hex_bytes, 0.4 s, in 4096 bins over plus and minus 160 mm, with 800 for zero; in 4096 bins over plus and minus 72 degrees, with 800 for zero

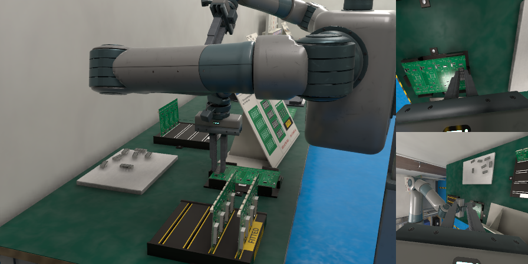R 40 149 1336, -31 71 -64, 31 71 63, 30. L 65 473 1138, 3 99 10, -96 0 29, 15. Base. Camera 516, 0 30 95, 100 -1 0

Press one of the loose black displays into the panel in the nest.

800800800800800800C478187D880E800800800FF5800800800
